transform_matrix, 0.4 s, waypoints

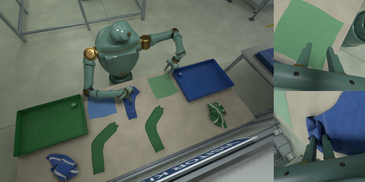R 396 28 31, -32 64 -70, 31 -63 -71, 15. L 363 375 155, 11 -42 -90, -97 -25 0, 36. Base. Camera 910 -160 1094, -42 19 -89, 34 94 4
right matrix: 0.897 0.309 -0.316 0.396 0.442 -0.633 0.636 0.028 -0.004 -0.710 -0.704 0.031; gripper: 0.015
left matrix: 0.228 -0.967 0.112 0.363 -0.871 -0.254 -0.421 0.375 0.435 -0.001 -0.900 0.155; gripper: 0.036
base: 0.000 0.000 0.000

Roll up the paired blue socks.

right matrix: 0.897 0.309 -0.316 0.398 0.442 -0.634 0.635 0.025 -0.004 -0.709 -0.705 0.032; gripper: 0.016
left matrix: 0.228 -0.967 0.111 0.363 -0.871 -0.254 -0.421 0.375 0.435 -0.001 -0.900 0.155
